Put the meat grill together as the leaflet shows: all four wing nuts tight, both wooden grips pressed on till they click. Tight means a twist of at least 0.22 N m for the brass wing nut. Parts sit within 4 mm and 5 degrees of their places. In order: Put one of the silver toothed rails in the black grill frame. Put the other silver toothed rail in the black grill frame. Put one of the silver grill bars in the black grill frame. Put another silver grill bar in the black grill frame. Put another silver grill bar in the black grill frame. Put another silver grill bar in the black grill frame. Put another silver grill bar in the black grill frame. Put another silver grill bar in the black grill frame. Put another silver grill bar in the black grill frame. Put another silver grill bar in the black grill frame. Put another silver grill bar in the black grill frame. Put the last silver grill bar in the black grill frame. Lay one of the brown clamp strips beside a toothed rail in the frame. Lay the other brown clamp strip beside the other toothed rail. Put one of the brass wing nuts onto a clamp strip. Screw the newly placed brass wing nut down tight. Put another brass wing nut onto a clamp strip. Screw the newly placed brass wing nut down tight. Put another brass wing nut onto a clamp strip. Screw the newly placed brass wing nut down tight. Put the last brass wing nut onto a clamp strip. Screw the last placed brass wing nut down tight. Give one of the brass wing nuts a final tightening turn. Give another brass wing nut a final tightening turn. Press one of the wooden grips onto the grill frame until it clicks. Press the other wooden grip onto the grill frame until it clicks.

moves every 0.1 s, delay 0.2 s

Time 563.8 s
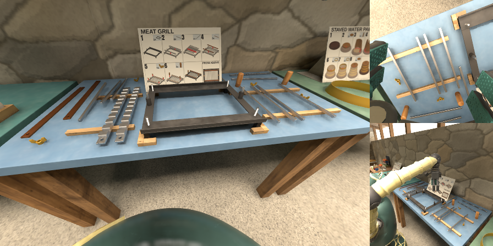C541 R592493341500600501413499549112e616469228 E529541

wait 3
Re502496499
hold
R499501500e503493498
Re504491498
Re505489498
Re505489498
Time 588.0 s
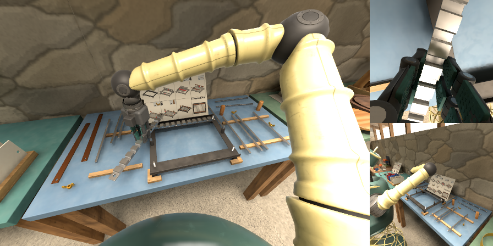C541 R458598340499600500591501460025e578510342 E499541

R552497488500525500500
R552497488499525499500
R551497487499525499500e547491471
R551497487500526499500e548495469
R551498488500525500500
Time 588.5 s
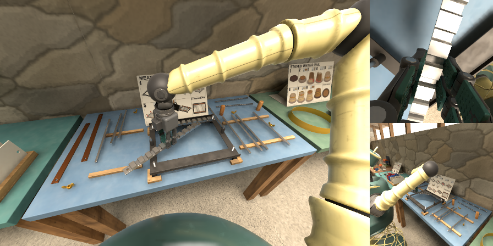C541 R486598334499600500560500420025e604503328 E499541

R543501490500520500500
R533505492500516499500
R518510496500510499500
R507512498e504506502
R502507499499501499500e500505505
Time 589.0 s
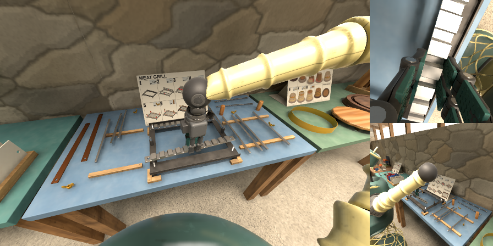C541 R509600329499600500524501403025e623503315 E499541

Re500501502
R500498499
hold
hold
hold
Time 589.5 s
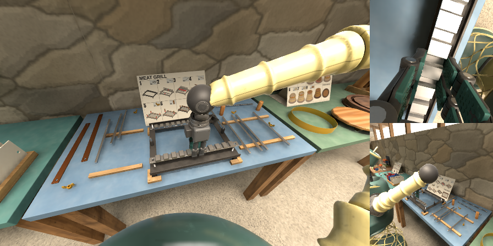C541 R510604329500600499523500403025e623505317 E499541

R499499500
R499501500
R499503500
R500503499
R500504499
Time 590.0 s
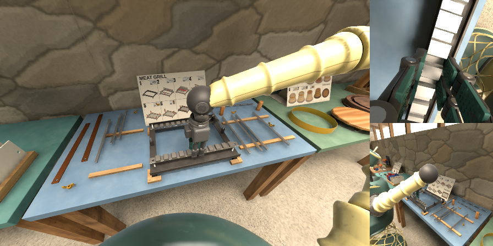C541 R510605329500600499523499403025e622505317 E499541

R500504500
hold
hold
hold
R499503500
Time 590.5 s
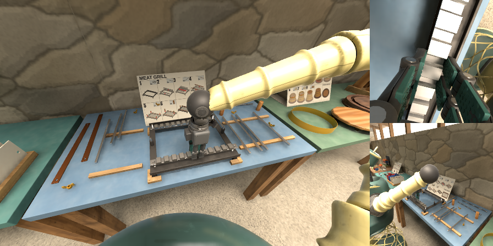C541 R510608329500600499522499403025e622505318 E499541

R499508500
R500510500
R500509500
R500506500
R500502500
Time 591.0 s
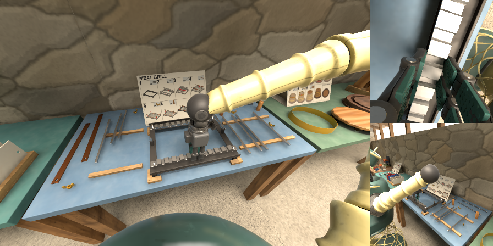C541 R510613329500600499522499403025e620507320 E499541

hold
hold
hold
R499500500501500500510
R499500500501500500508
R499499500500500500500
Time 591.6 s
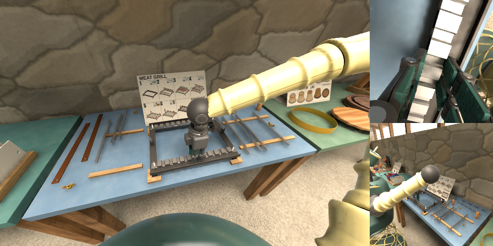C541 R510615329500600500522500402025e620507321 E499541

hold
R501493500500499500500e506502497
R503481501500498500500e511499490
R513475507500491500500e521503484
R527480516500480500500e536516482
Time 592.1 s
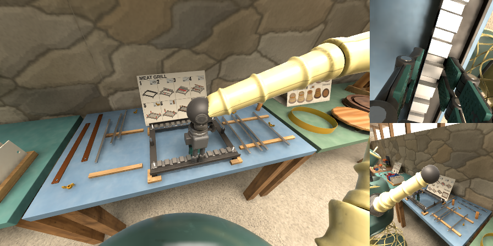C541 R510612329499600500523500403033e622506319 E499541

R539489523500472500500e544527481
R544496525500468500500e544532480
R543499526500468499500e540533481
R543500526500467499500e535532481
R544501526500467499500e532529480
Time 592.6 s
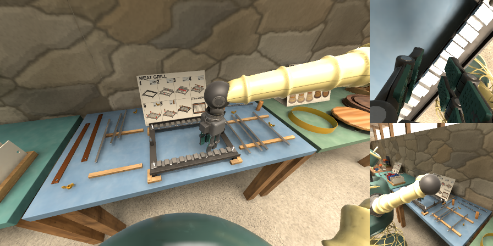C541 R528604340498600500564501423033e644521308 E499541

R544500526501467499500e528527480
R544500526501468499500e525526480
R543501526501468499500e522524481
R543501525500467499500e519521482
R544500526500467499500e517520483
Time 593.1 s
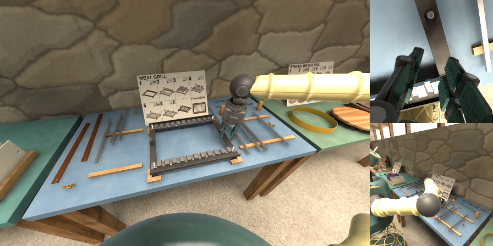C541 R552604354498600500597502474033e660536296 E499541

R536504522501473499500e513517487
R523510514501483499500e508512493
R512510507501491499500e502507498
R504505503500496499500e501503500
hold
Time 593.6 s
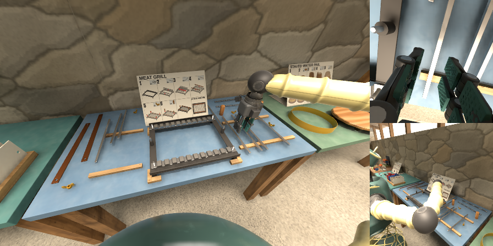C541 R571607365499600500598501521033e666544290 E499541

hold
hold
R499508499
R499518498
R500524498500501500500
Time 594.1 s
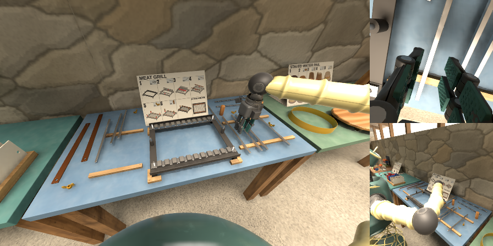C541 R571608366499600500597501523033e666545291 E499541

R500525499
R500521499
R499516499
R500510500
R499506500
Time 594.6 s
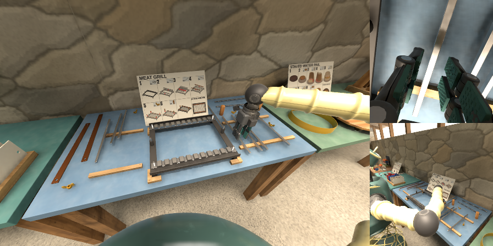C541 R571619365499600500597501522033e666547292 E499541

R499502500
hold
R500499500501500500467
hold
hold
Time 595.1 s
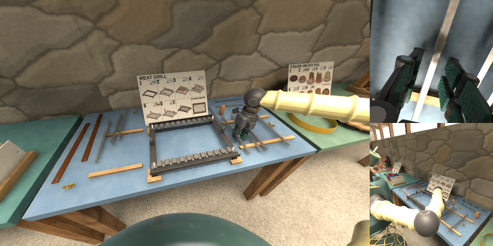C541 R571622365499600500597501522033e667548292 E499541

hold
hold
hold
R499486499e500500499
R499471499
R498458499
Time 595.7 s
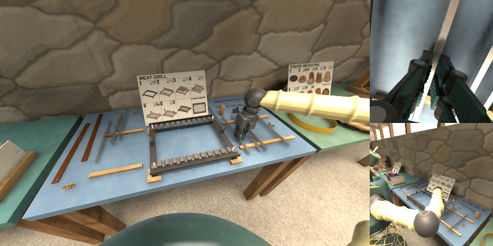C541 R571620365499600501597501522010e667548291 E499541

R495450499
R481457494e490480506
R465470490e483479517
R453485487e479478524
R449496485e476479527
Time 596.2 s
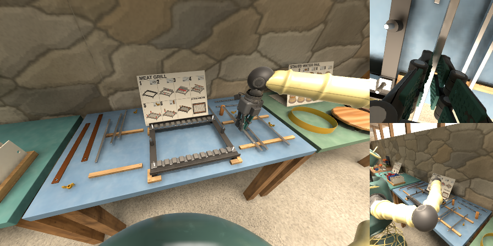C541 R563599362500600501597500522010e663539293 E499541

R452508485e476484527
R460517487e478491525
R476523492e487500518
R490523497e496506510
R498515499
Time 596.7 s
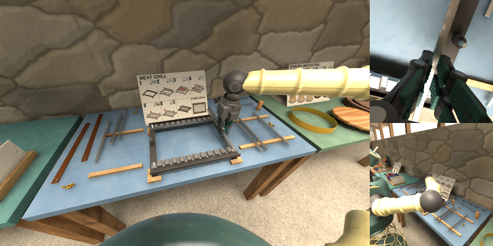C541 R541604355500600500597500523010e651531307 E499541

hold
hold
hold
R500501500
R500503501
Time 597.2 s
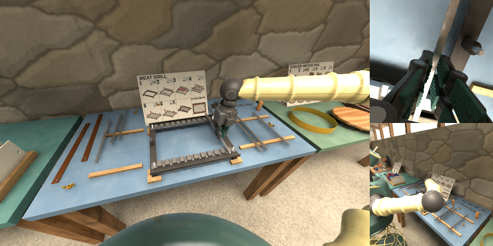C541 R541608355499600500597501522010e651533308 E499541

R500505500
R499505500501500500500
R499506500
R500506500
R500505500
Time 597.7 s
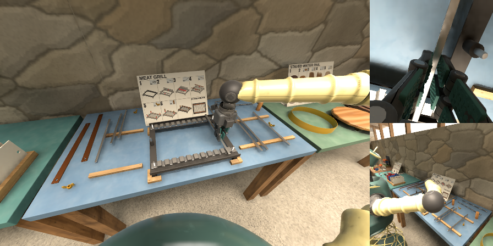C541 R541612355499600501597500522010e651534309 E499541

R500503499
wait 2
R500502499
R500502498
hold
R500501498
